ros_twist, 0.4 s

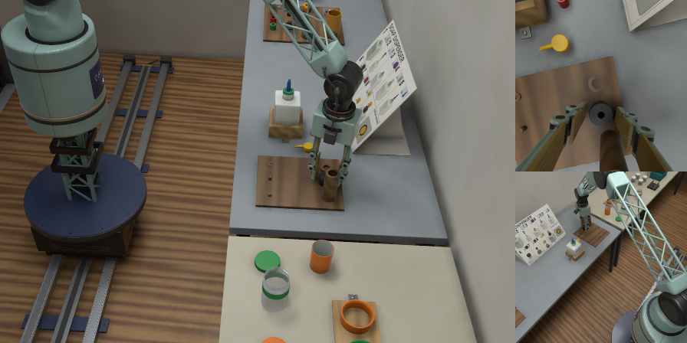R 915 -382 781, 0 0 -100, 94 -35 0, 61. Camera 703 -1637 1946, 0 73 -68, 100 4 4

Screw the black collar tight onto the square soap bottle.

twist: {linear: {x: 0.001, y: 0.000, z: -0.002}, angular: {x: 0.00, y: 0.00, z: 0.00}}
gripper: {position: 0.040}
